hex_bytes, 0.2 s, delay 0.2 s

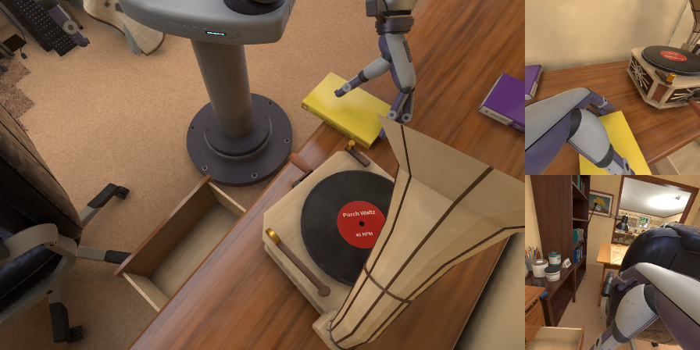R -359 310 360, 11 87 -48, -82 -19 -54, 106, tips 16 -12 136, 28 115 137, 5 116 138, -18 116 134. L 184 518 380, -51 81 -28, -70 -20 68, 106, tips 16 11 136, 28 -114 138, 5 -115 138, -18 -115 134. Camera 1320, -5 91 42, 100 5 0

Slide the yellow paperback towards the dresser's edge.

80080080080080080000080080080080080080080080080080080080080280180480080080001780080080080080080080080080080180C804
